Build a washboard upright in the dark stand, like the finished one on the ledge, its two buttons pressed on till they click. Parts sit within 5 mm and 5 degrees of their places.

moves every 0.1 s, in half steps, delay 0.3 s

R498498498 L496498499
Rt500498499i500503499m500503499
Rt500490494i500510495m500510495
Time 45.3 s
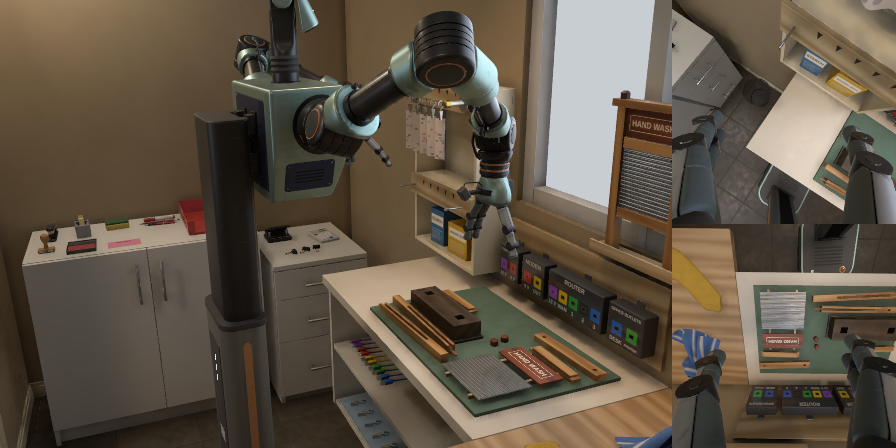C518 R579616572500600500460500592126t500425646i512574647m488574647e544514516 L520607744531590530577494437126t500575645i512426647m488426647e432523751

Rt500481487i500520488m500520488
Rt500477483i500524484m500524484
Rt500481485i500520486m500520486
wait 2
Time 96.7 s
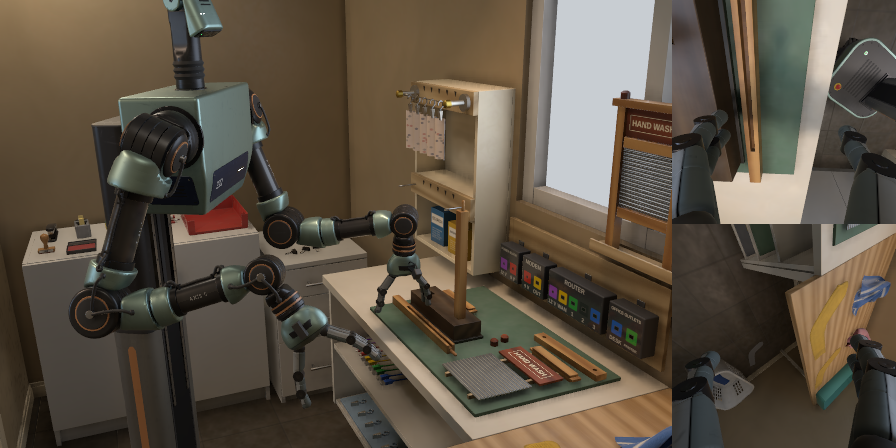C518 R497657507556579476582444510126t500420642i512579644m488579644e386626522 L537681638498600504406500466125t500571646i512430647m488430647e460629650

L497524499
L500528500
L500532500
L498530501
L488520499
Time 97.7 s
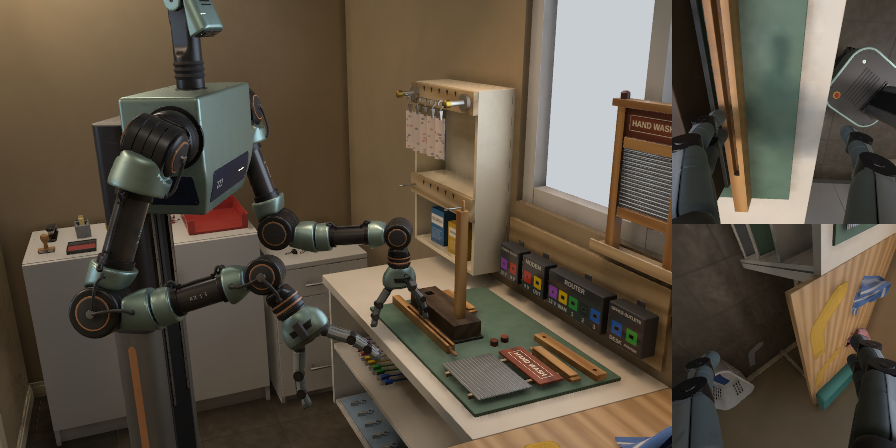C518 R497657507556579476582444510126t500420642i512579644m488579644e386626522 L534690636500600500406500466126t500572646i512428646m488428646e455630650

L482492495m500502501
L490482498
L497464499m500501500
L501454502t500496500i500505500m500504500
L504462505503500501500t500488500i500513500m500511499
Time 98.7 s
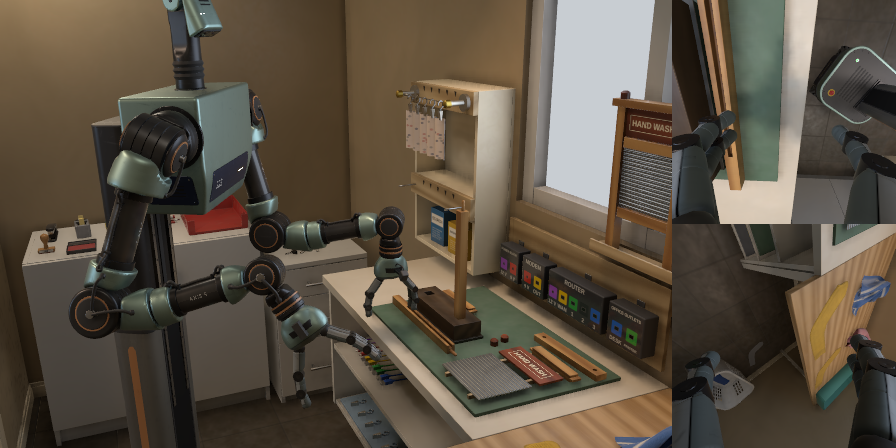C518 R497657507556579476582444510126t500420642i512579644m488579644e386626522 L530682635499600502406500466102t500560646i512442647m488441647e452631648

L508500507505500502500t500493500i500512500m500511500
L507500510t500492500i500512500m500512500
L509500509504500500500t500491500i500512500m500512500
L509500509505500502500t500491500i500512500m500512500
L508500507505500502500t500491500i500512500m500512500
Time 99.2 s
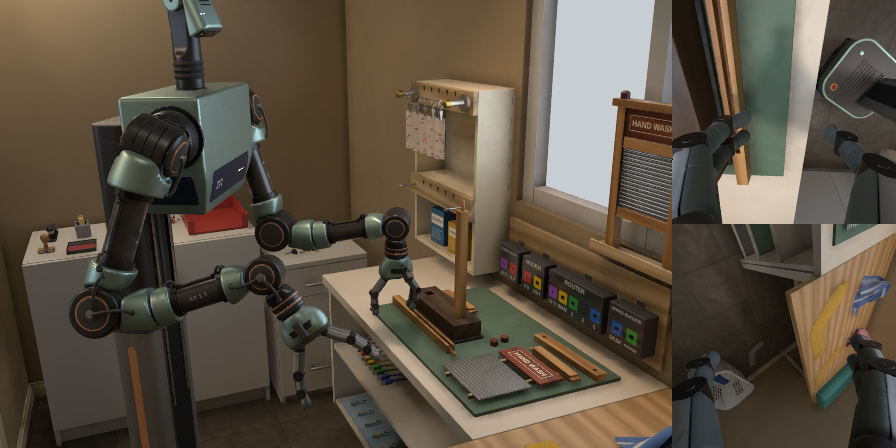C518 R497657507556579476582444510126t500420642i512579644m488579644e386626522 L533682637498600507406500466076t500551646i512460647m488457647e456630648

L509500509505500502500t500491500i500511500m500512500
L509500509t500489500i500505500m500506500
L509498509504500500500t500488500i500504500m500506500
L509500509505500502500t500488500
L509500509505500502500t500496499i500504499m500505499
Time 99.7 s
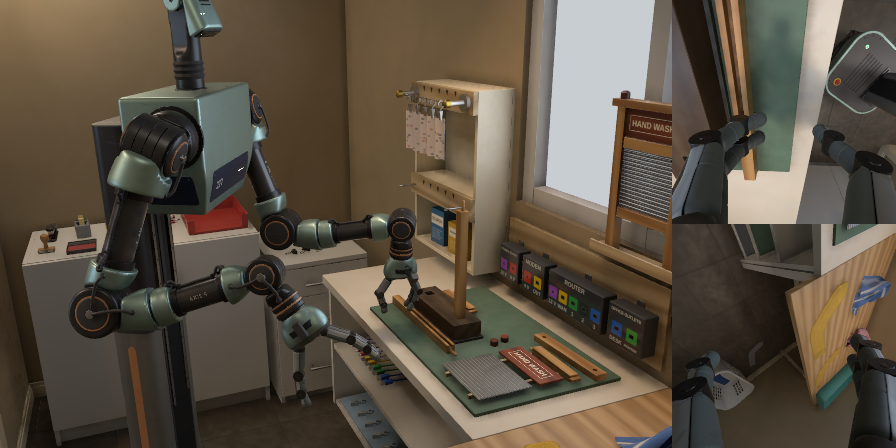C518 R497657507556579476582444510126t500420642i512579644m488579644e386626522 L535683640496599511406500466046t500538646i512475647m488474647e459629648

L509500509505500502500t500485495i500513496m500514496
L509500509505500502500t500496499i500502500m500502499
L508498507t500487497i500507498m500508498
L507498510504500500500t500502502i500494502m500493502
L503500507
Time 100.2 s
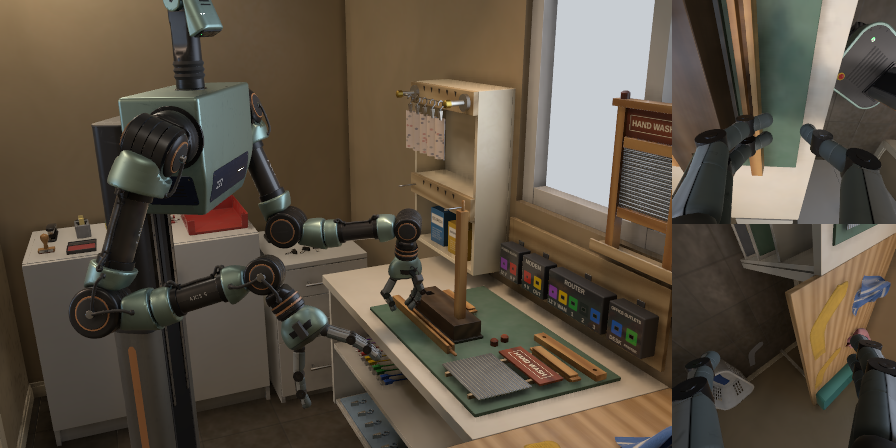C518 R497657507556579476582444510126t500420642i512579644m488579644e386626522 L538683642494599516406500466021t500521643i512484645m488484645e463628647

L502500504503500501500
L501498502
Lm500499500
hold
hold
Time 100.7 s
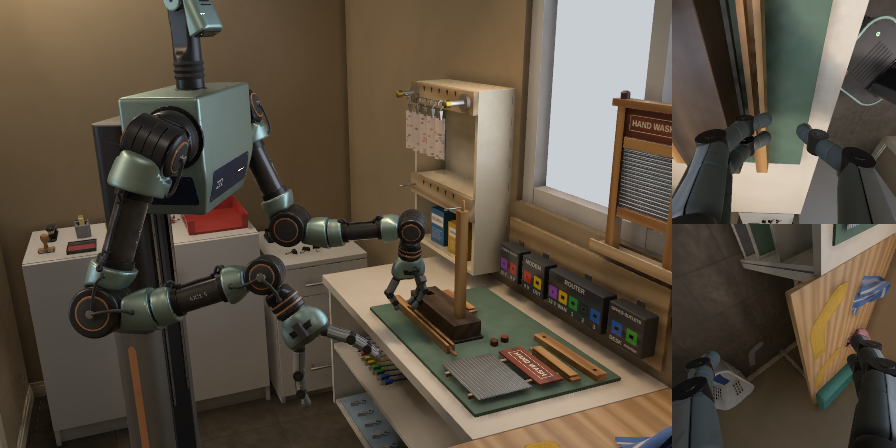C518 R497657507556579476582444510126t500420642i512579644m488579644e386626522 L539683643494598518406500466028t500523645i512478646m488478647e465627647

L497498499t500509500i500491500m500492500
L496496497497500499500t500517500i500483500m500483500
L495494494492500497500t500524500i500476500m500476500
L492492493489500496500t500527500i500473500m500473500
L491492491489500496500t500525500i500472500m500472500
L490492489489500496500t500526500i500473500m500473500
L492492488489500496500t500519499i500482499m500482499
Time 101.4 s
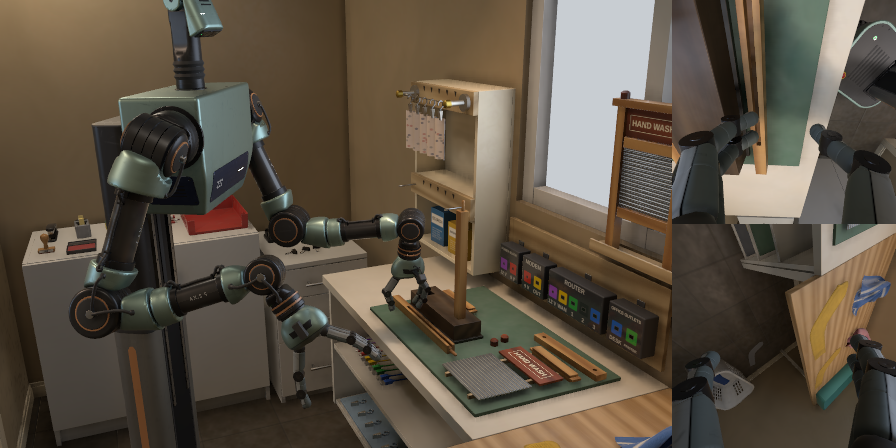C518 R497657507556579476582444510126t500420642i512579644m488579644e386626522 L539682642495599514406500466073t500546646i512456647m488456647e463628648

L492494488489500496500t500512499
L492494488488500494500
L492496488489500496500t500501500
L492504493492500497500t500499500
L496514495495500498500
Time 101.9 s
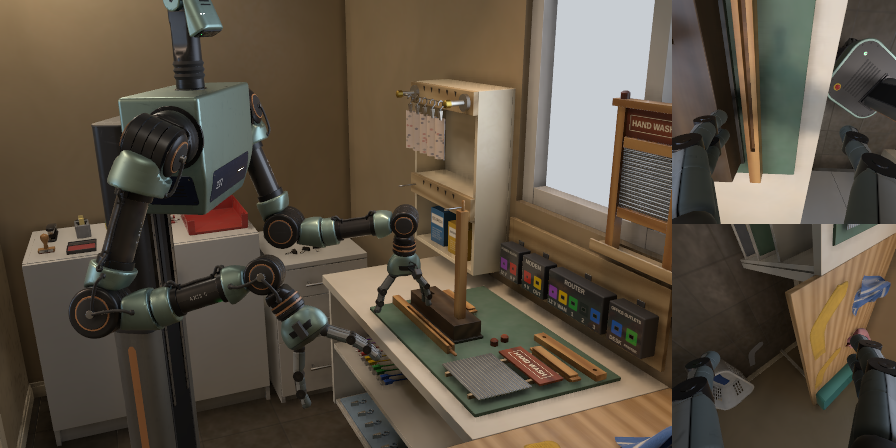C518 R497657507556579476582444510126t500420642i512579644m488579644e386626522 L537681638499600504406500466126t500573645i512430647m488429647e460629650

L497524499
L498528501
L499532503
L498530501
L490520498
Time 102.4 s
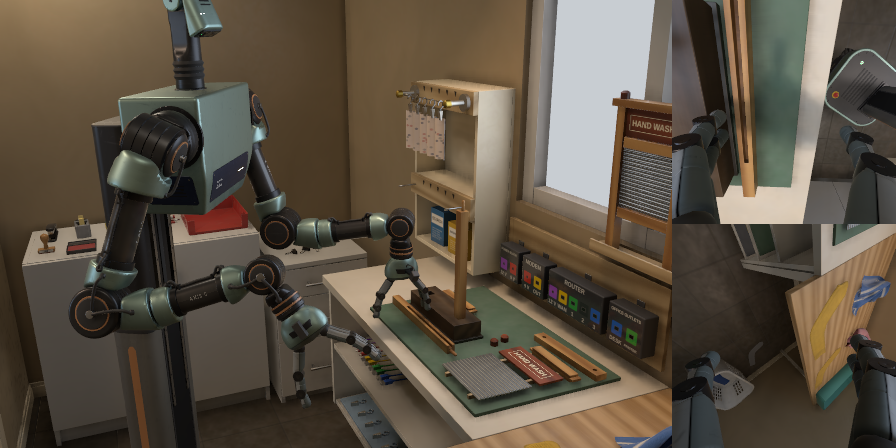C518 R497657507556579476582444510126t500420642i512579644m488579644e386626522 L536685637500600500406500466126t500572645i512429646m488429646e458630651

L480508494
L474500492
L471500490
L471500490
L474498492
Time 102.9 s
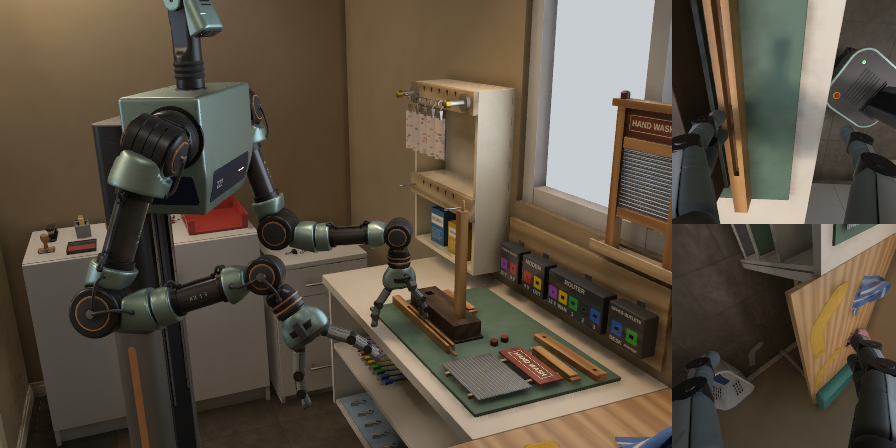C518 R497657507556579476582444510126t500420642i512579644m488579644e386626522 L534690636500600500406500466126t500572645i512429646m488428646e455631650

L482492495m500501501
L492480497
L498464501
L501454502t500495500i500505500m500504500
L504464505503500501500t500488500i500513500m500511499
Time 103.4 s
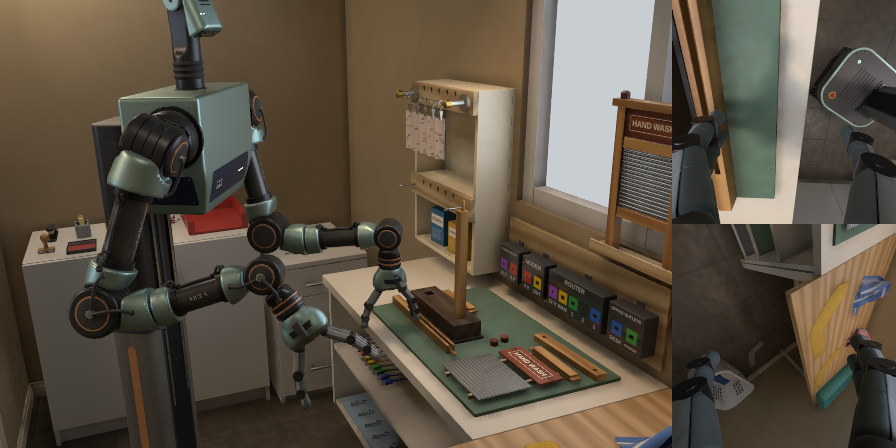C518 R497657507556579476582444510126t500420642i512579644m488579644e386626522 L528688634500600500406500466126t500572645i512429646m488429647e450631648

L506482508505500502500t500488500i500513500m500511499
L509494509505500502500t500491500i500512500m500511500
L509500509505500502500t500494500i500512500m500512500
L509502509t500496500i500513500m500513500
L509500509505500502500t500495500i500512500m500512500
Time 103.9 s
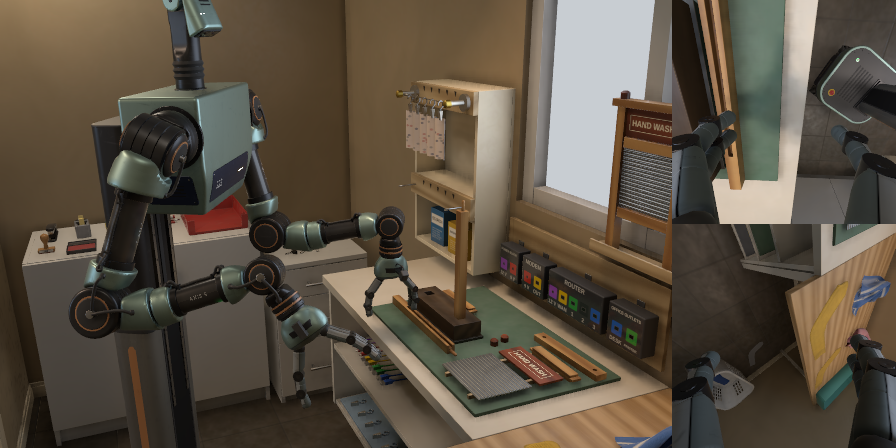C518 R497657507556579476582444510126t500420642i512579644m488579644e386626522 L530681635499600503406500466101t500559646i512442646m488441646e452631648

L509500509505500502500t500494500i500512500m500512500
L508500507505500502500t500492500i500512500m500512500
L509500509t500491500i500512500m500512500
L509500509505500502500t500490500i500512500m500512500
L509500509t500490500i500512500m500512500
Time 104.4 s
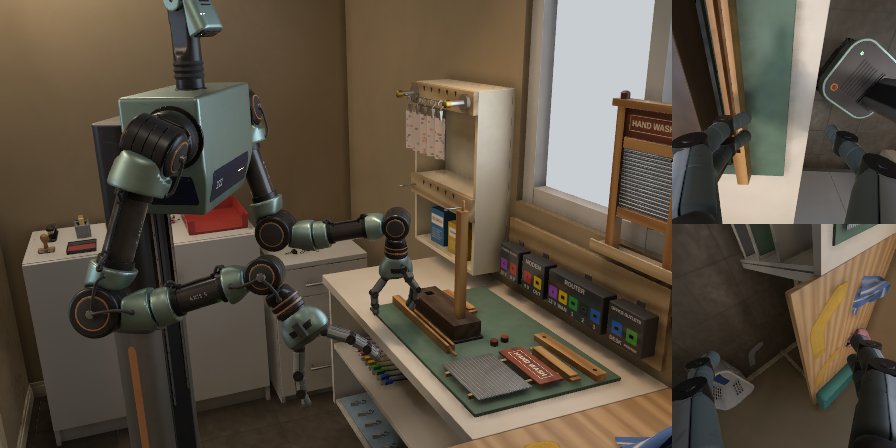C518 R497657507556579476582444510126t500420642i512579644m488579644e386626522 L533682638498600507406500466075t500551646i512460646m488459647e456630648

L508500507505500502500t500491500i500511500m500512500
L509500509t500489500i500505500m500505500
L509498509505500502500t500488500i500504500m500505500
L509500509505500502500t500488500
L508500507505500502500t500496499i500504499m500505499
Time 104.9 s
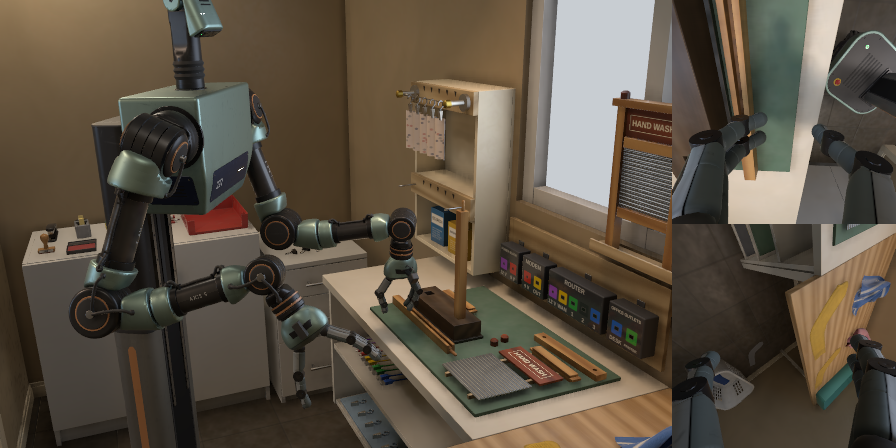C518 R497657507556579476582444510126t500420642i512579644m488579644e386626522 L535683640496599511406500466045t500537646i512476647m488475647e460629648

L509500509504500500500t500485495i500513496m500513496
L509498509504500500500t500497500i500501500m500502500
L507500510505500502500t500488497i500507498m500507498
L507500510t500503502i500493502m500493502
L505498506503500501500
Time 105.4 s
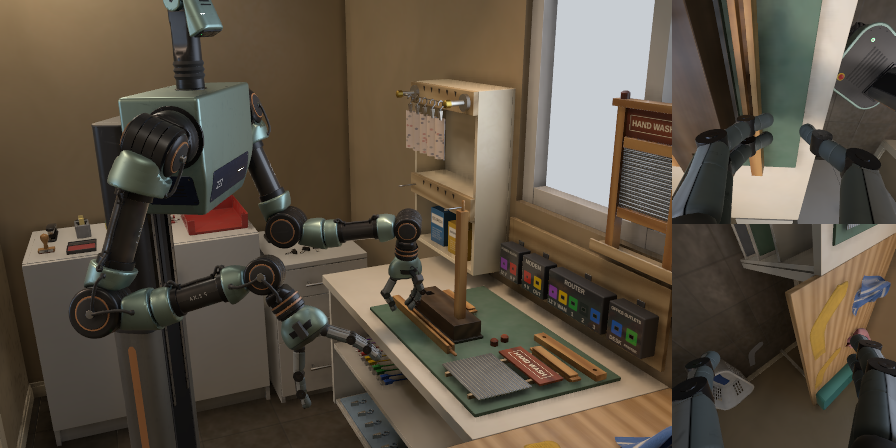C518 R497657507556579476582444510126t500420642i512579644m488579644e386626522 L538683642495599516406500466020t500521643i512484644m488484645e463628648

L503498505m500494502
hold
Lm500499500
hold
hold
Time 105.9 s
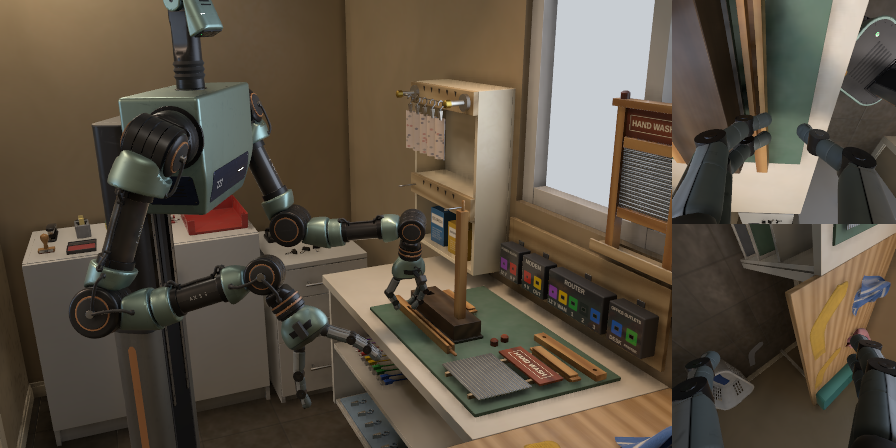C518 R497657507556579476582444510126t500420642i512579644m488579644e386626522 L539683643494598518406500466029t500523645i512478646m488478647e465627648

L497498499t500509500i500491500m500491500
L496496497497500499500t500517500i500483500m500483500
L495494494495500498500t500524500i500476500m500476500
L493494490492500497500t500527500i500473500m500473500
L490494489489500496500t500525500i500472500m500472500
L490492489488500494500t500523500i500474499m500474499
L492492488488500494500i500482499m500482499
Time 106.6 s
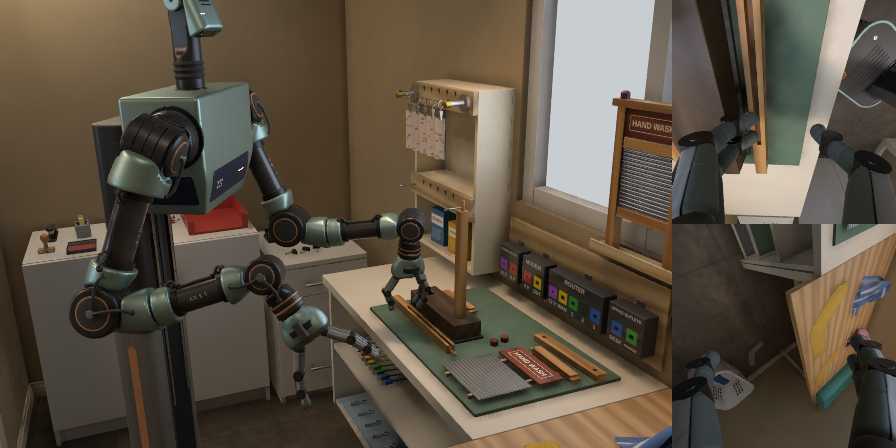C518 R497657507556579476582444510126t500420642i512579644m488579644e386626522 L539682642495599514406500466074t500546646i512455647m488455647e464628648

L492492488489500496500t500510499
L492494488488500497500t500505500
L493496490489500496500
L495504494492500497500
L494514496495500498500
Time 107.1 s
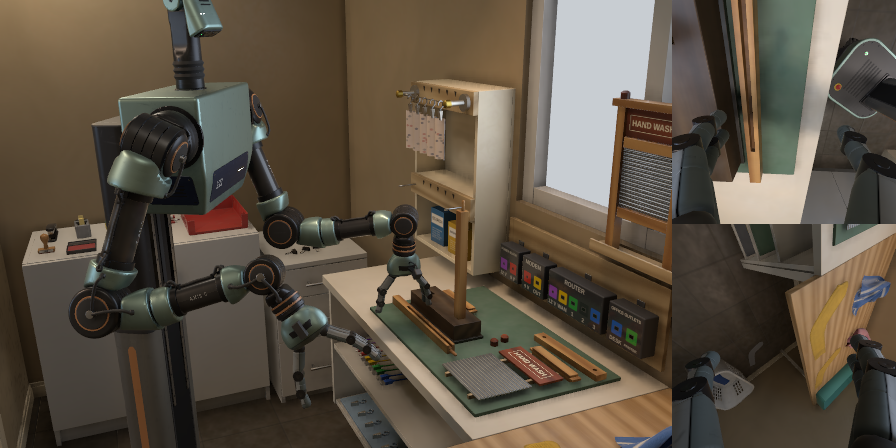C518 R497657507556579476582444510126t500420642i512579644m488579644e386626522 L537681638499600504406500466125t500570645i512429646m488429646e460629650

L496524497
L498528501
L498530501
L496528502
L490520498
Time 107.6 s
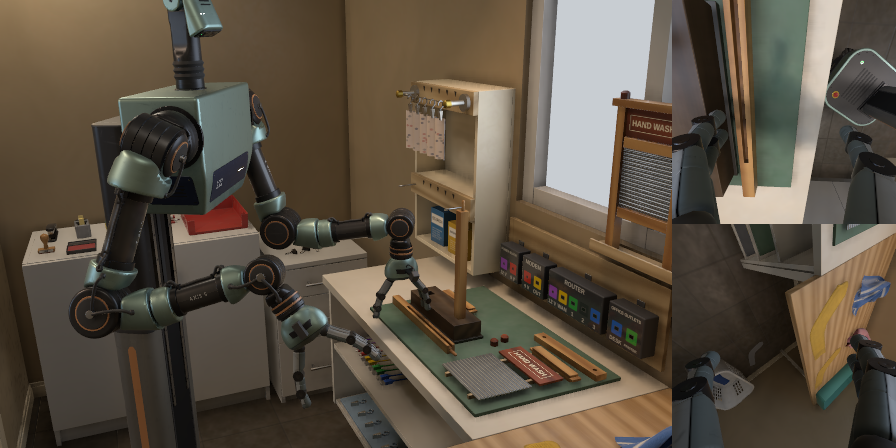C518 R497657507556579476582444510126t500420642i512579644m488579644e386626522 L536685637500600500406500466126t500572646i512429646m488429646e458630651

L481510493
L474502492
L471500492
L471500492i500501501
L474498492
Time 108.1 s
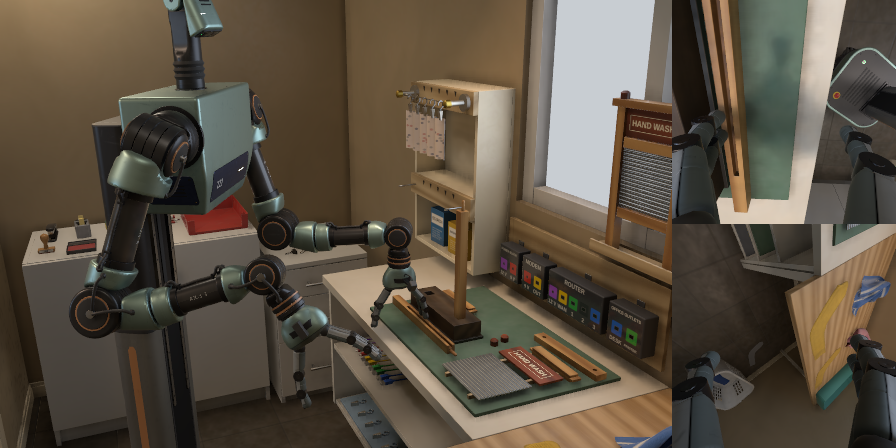C518 R497657507556579476582444510126t500420642i512579644m488579644e386626522 L534690636500600500406500466126t500572646i512428646m488428646e455631650

L482492495m500501501
L492480497
L497464499
L501454502t500496500i500504500m500504500
L504464505503500501500t500489500i500511500m500511500
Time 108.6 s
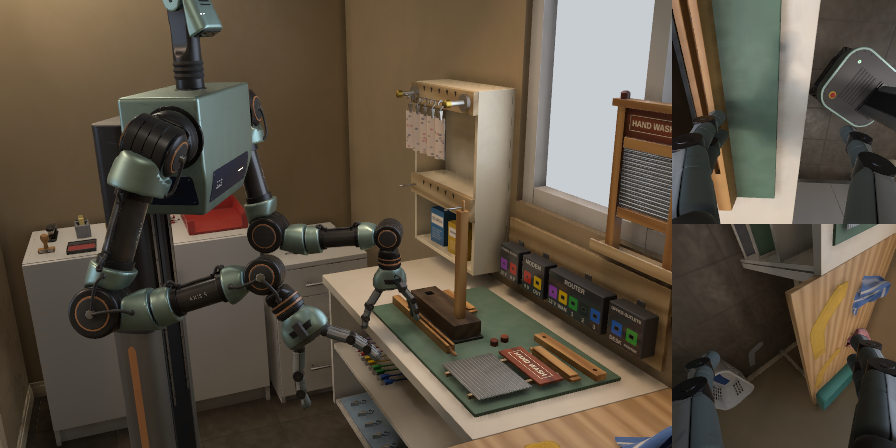C518 R497657507556579476582444510126t500420642i512579644m488579644e386626522 L529688634500600500406500466126t500572646i512429647m488429647e450631648

L506482508t500489500i500511500m500511500
L508494507505500502500t500491499i500510499m500510499
L509498509505500502500t500494499i500510499m500510499
L509500509505500502500t500495500i500511500m500511500
L509500509505500502500t500494500i500512500m500512500
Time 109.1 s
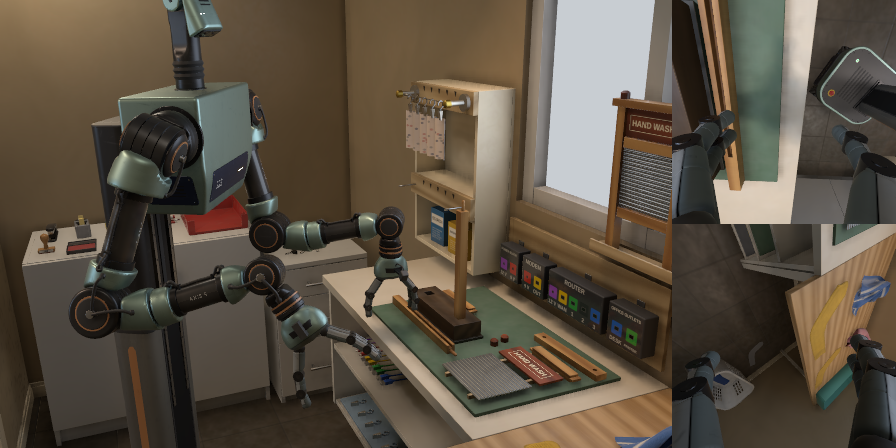C518 R497657507556579476582444510126t500420642i512579644m488579644e386626522 L530682635500600503406500466103t500561646i512441647m488441647e452631648

L509500509505500502500t500493500i500512500m500512500
L508502507t500492500i500512500m500512500
L509500509504500500500t500492500i500512500m500512500
L509500509505500502500t500492500i500512500m500512500
L509500509505500502500t500491500i500512500m500512500
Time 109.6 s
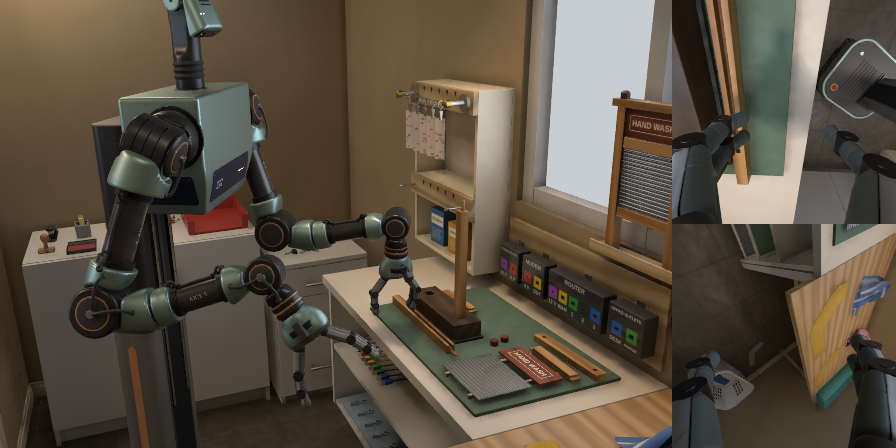C518 R497657507556579476582444510126t500420642i512579644m488579644e386626522 L533682637498600507406500466077t500551646i512458647m488457647e456630648

L509500509505500502500t500491500i500512500m500512500
L509500509t500489500i500505500m500506500
L509500509504500503500t500488500i500505500m500505500
L507500510505500502500t500488500i500504500m500504500
L509498509505500502500t500495500i500501500m500501500
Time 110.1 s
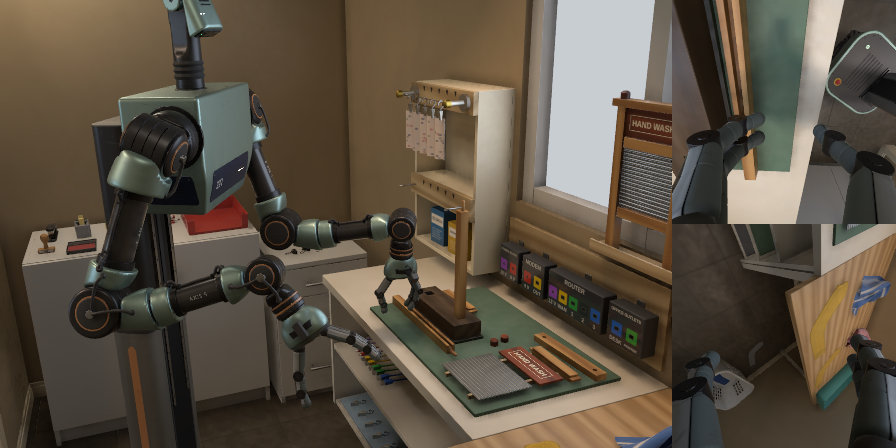C518 R497657507556579476582444510126t500420642i512579644m488579644e386626522 L535683640496599511406500466048t500538646i512474647m488474647e460629648

L509500509504500500500t500490498i500510498m500510498
L509500509504500500500t500496500i500501500m500501500
L506500508505500502500t500491498i500506499m500506499
L508498507505500502500t500483494i500511496m500511496
L505498506t500500501i500498501m500498501
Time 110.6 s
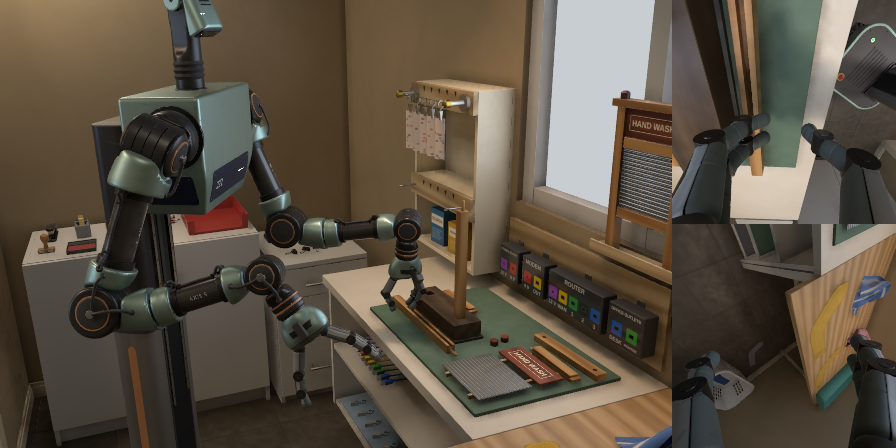C518 R497657507556579476582444510126t500420642i512579644m488579644e386626522 L538683642495599515406500466027t500524645i512480646m488480646e463628648

L503498505t500505502i500495501
hold
hold
Lm500498500
hold
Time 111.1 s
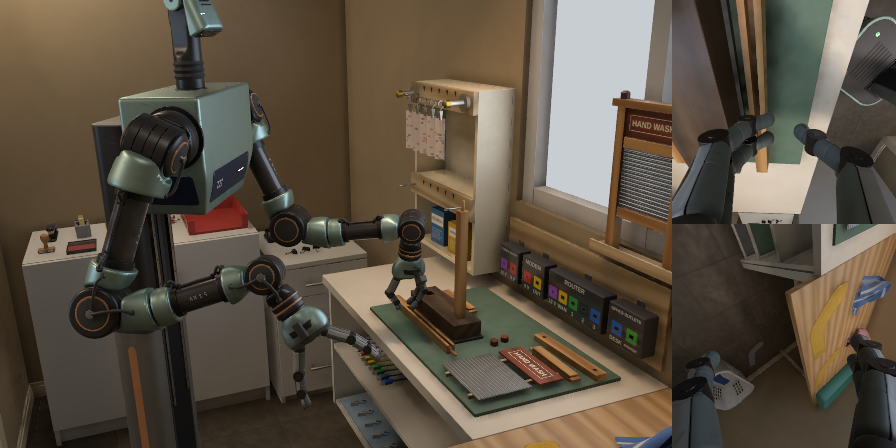C518 R497657507556579476582444510126t500420642i512579644m488579644e386626522 L539683643494598518406500466026t500522645i512479646m488479647e465627648

Lt500504500i500496500m500496500
Lt500512500i500487500m500488500
L497498499t500520500i500480500m500480500
L496498495497500499500t500525500i500474500m500474500
L494498492492500497500t500527500i500472500m500472500
L492498493492500497500t500528500i500472500m500471499
L492498493492500497500t500524500i500479500m500476499
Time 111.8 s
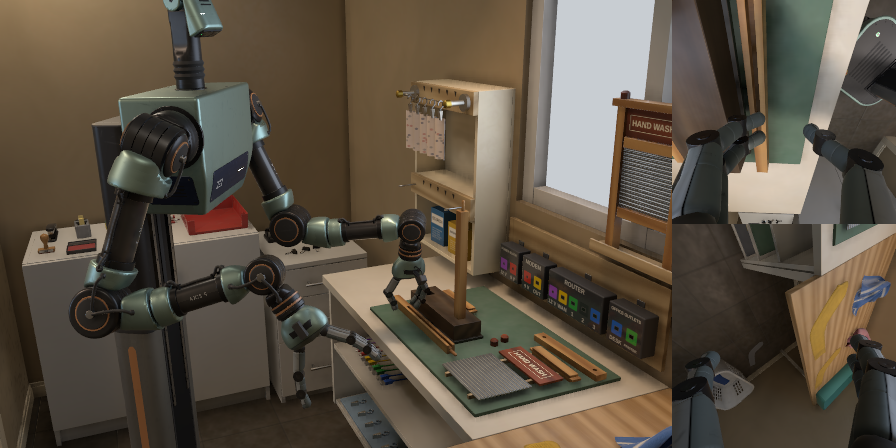C518 R497657507556579476582444510126t500420642i512579644m488579644e386626522 L539683643494598518406500466056t500537646i512464647m488465647e465627648

L492498493492500497500t500515500i500484499m500483499
L494498492492500497500t500509499i500491499
L494498492492500497500i500495500
L494498492492500497500t500502499i500496499
L492500493492500497500i500499500
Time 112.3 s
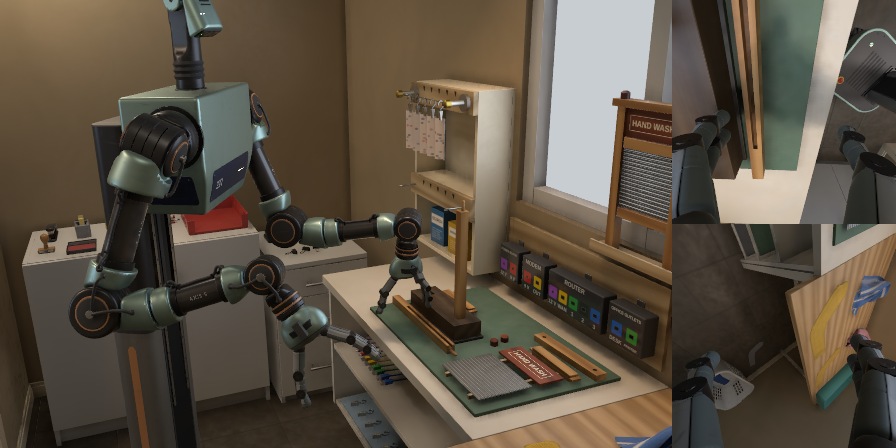C518 R497657507556579476582444510126t500420642i512579644m488579644e386626522 L538683641496599511406500466126t500573646i512430647m488427647e462628649

L494498492492500497500
L495498494492500497500
L493498495492500497500
L494498496
L496498497496500497500
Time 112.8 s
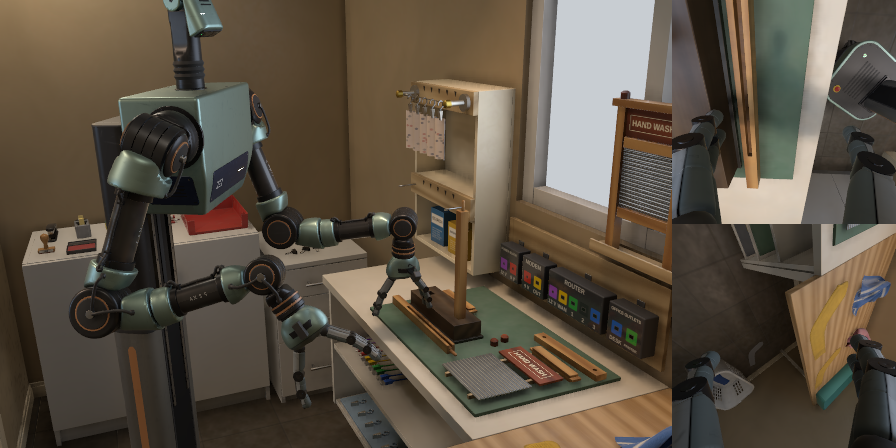C518 R497657507556579476582444510126t500420642i512579644m488579644e386626522 L537683638499600504406500466126t500575645i512426646m488426647e459629650

hold
hold
hold
L498504501
L498510501
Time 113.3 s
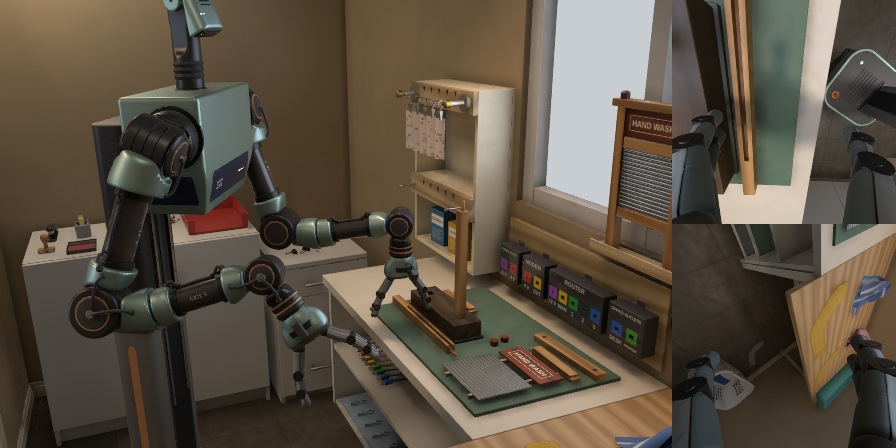C518 R497657507556579476582444510126t500420642i512579644m488579644e386626522 L536683637500600500406500466126t500575645i512426646m488426647e458630651

L498520501
L498528501
L498534501
L498534501
L498528501
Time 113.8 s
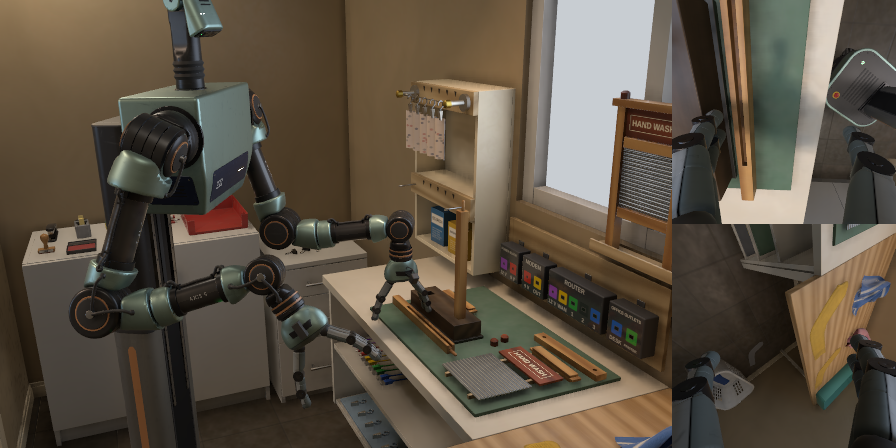C518 R497657507556579476582444510126t500420642i512579644m488579644e386626522 L536687637500600500406500466126t500575645i512426646m488426647e458630651

L497518499
L495508498
L489502496m500501500
L480498494
L471498490
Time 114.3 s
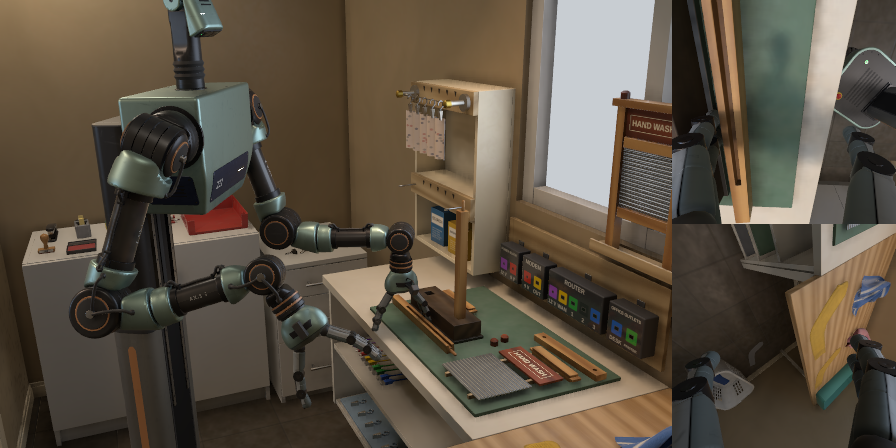C518 R497657507556579476582444510126t500420642i512579644m488579644e386626522 L536693637500600500406500466126t500575645i512425646m488425646e458630651

L468498489m500502501
L468498489i500502501
L474496492
L484490494
L493468499m500503501
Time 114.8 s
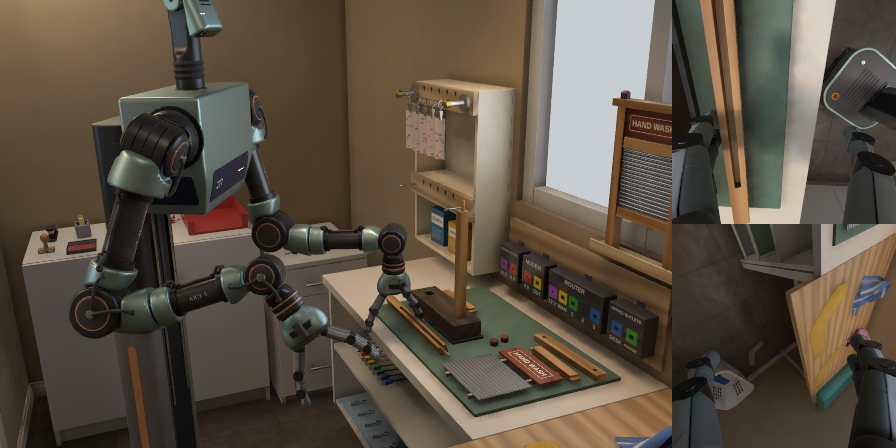C518 R497657507556579476582444510126t500420642i512579644m488579644e386626522 L530693634501600500406501466126t500575645i512425646m488425646e451631649

L496450502t500495501m500502501
L502452504501500502500t500487500m500499500
L504468505503500501500i500499500m500499500
L508484507505500502500t500490500
L509494509t500493500
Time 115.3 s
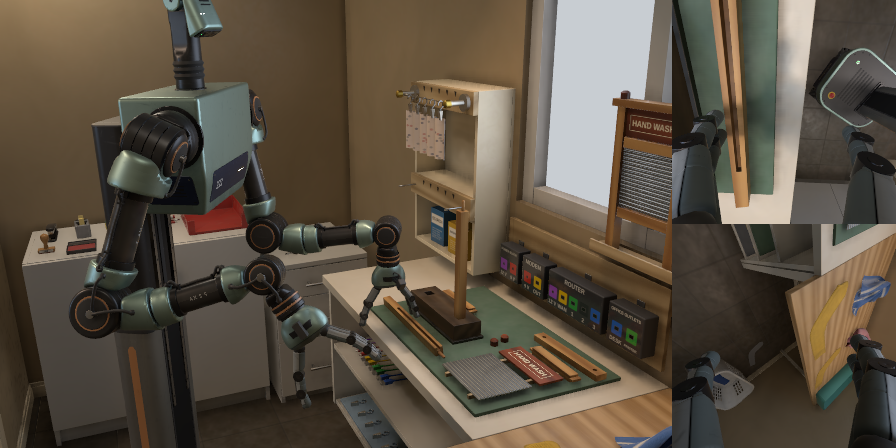C518 R497657507556579476582444510126t500420642i512579644m488579644e386626522 L528685634500600500406500466126t500570646i512426647m488427647e450631648

L511498508504500503500t500494500
L509498509505500502500t500495500i500501500
L509498509t500497500
L508498507504500500500t500497500
L509498509505500502500
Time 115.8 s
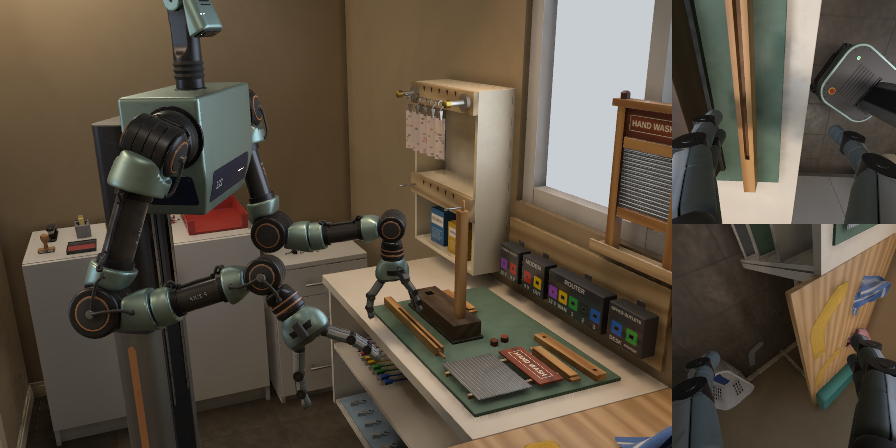C518 R497657507556579476582444510126t500420642i512579644m488579644e386626522 L531683636498600504406500466114t500557646i512426647m488426647e453631648

L508498507505500502500t500497500
L509498509505500502500
L509498509
L509498509503500501500t500499500
L509498509505500502500t500504501i500503501m500503501
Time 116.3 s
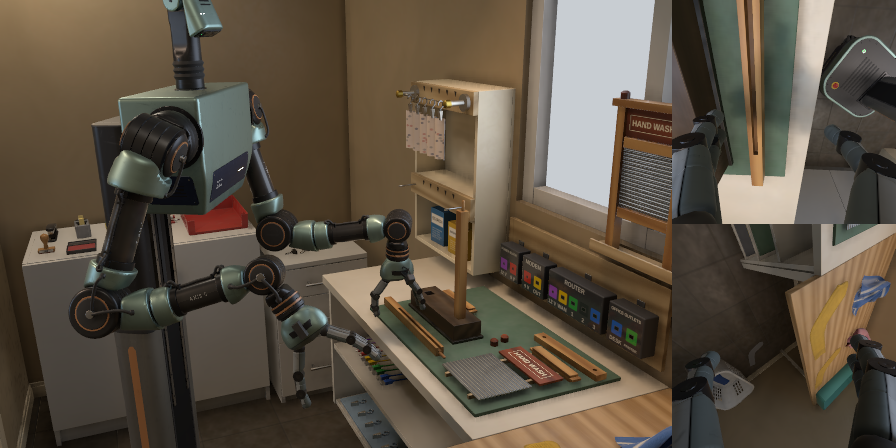C518 R497657507556579476582444510126t500420642i512579644m488579644e386626522 L533683638497600509406500466110t500553646i512426647m488426647e457630647

L508498507505500502500t500493502i500514504m500514504
L508498507505500502500t500503500i500507500m500507500
L509498509t500498499i500509499m500508499
L509498509504500500500t500502498i500505497m500505497
L507498510504500500500t500499499i500507498m500507498
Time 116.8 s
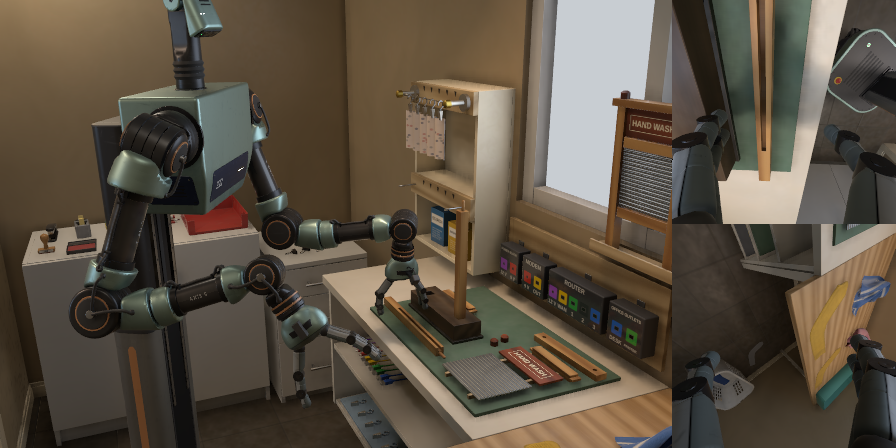C518 R497657507556579476582444510126t500420642i512579644m488579644e386626522 L536683640495599513406500466099t500551647i512435649m488435649e460629647

L506498508505500502500t500498500i500510499m500509499
L508498507t500496500i500511500m500511500
L508496507503500501500t500495500i500512500m500512500
L506498508503500501500t500495500i500512500m500512500
L503498505503500501500t500495500i500512500m500512500
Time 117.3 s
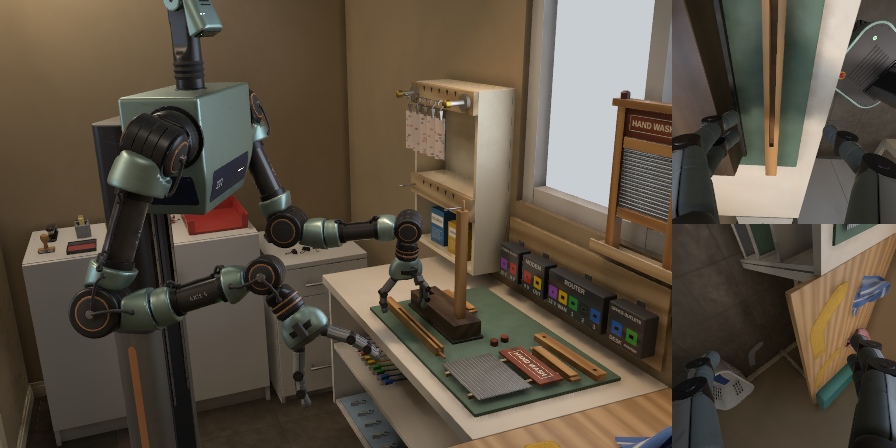C518 R497657507556579476582444510126t500420642i512579644m488579644e386626522 L538683642494598516406500466088t500551646i512447646m488446647e464628647

Lt500495500i500512500m500512500
Lt500494500i500512500m500512500
Lt500493500i500512500m500512500
Lt500490500i500512500m500512500
Lt500488500i500506500m500511500
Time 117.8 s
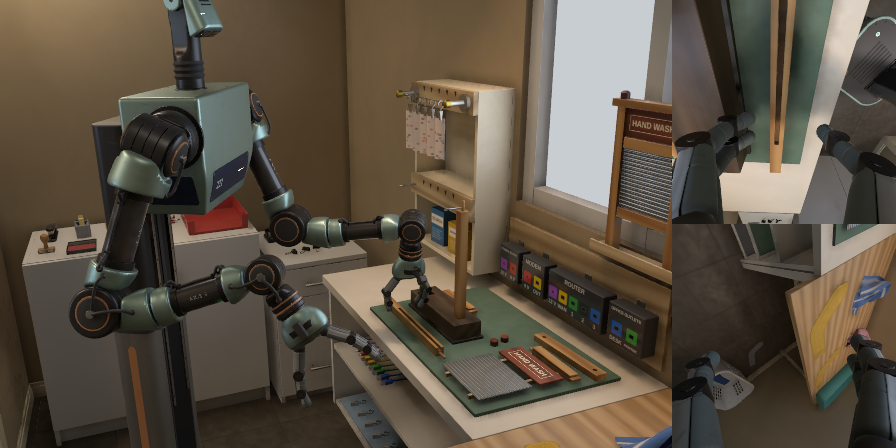C518 R497657507556579476582444510126t500420642i512579644m488579644e386626522 L539683643494598518406500466063t500544646i512464647m488464647e465627647

Lt500488500i500505500m500505500
Lt500489500i500504500m500504500
Lt500485496i500514497m500512497
Lt500472488i500525491m500524491
Lt500496499i500502499m500503499
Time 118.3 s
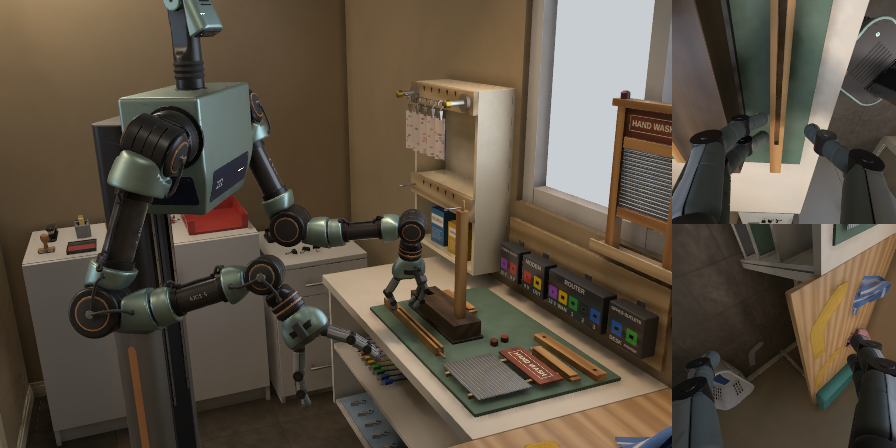C518 R497657507556579476582444510126t500420642i512579644m488579644e386626522 L539683643494598518406500466036t500528646i512476647m488476647e465627647

Lt500506504i500492503m500493503
L500500500i500487505m500487505
L502502499t500507503
L504502498500502500500
L503500496
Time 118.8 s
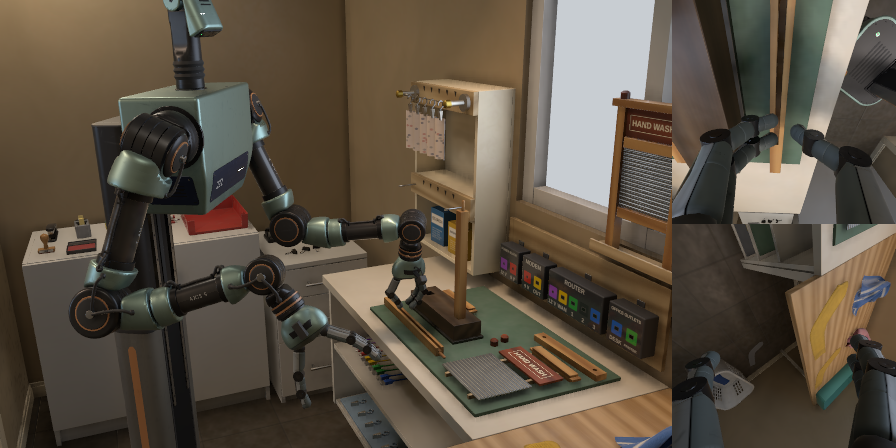C518 R497657507556579476582444510126t500420642i512579644m488579644e386626522 L540683643494598518406500466022t500520645i512481646m488482646e465627647

L505500496
L503502496
L504502498
L504502498
L504506498500502500500
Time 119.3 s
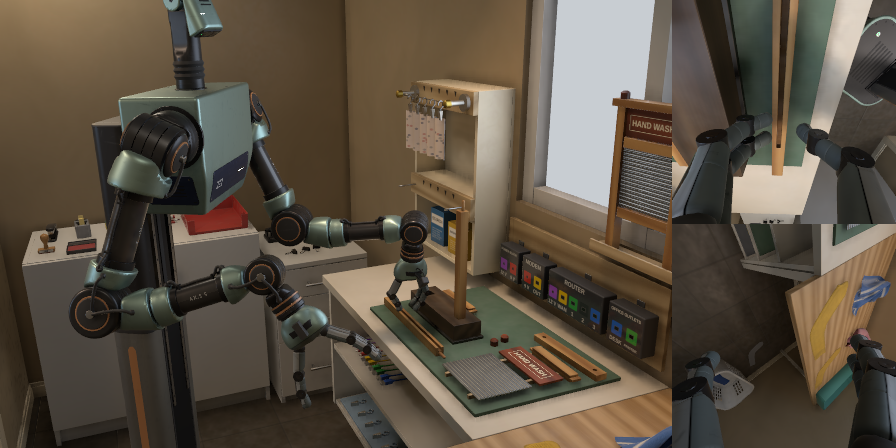C518 R497657507556579476582444510126t500420642i512579644m488579644e386626522 L541684642494598518406500466026t500522646i512479647m488479647e466626647

L501514497
L499522498
L500528500
L498530501
L498528501
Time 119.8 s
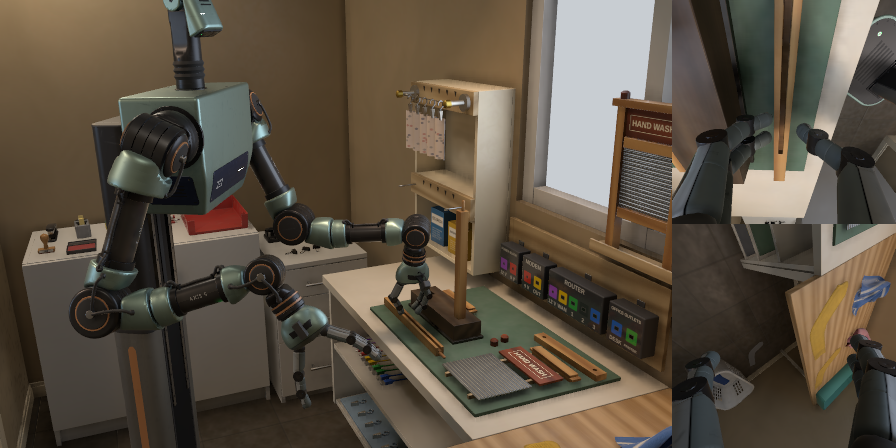C518 R497657507556579476582444510126t500420642i512579644m488579644e386626522 L542687641494598518406500467026t500522646i512479647m488479647e468626646

L498524501
L498516501
hold
L498500501
hold
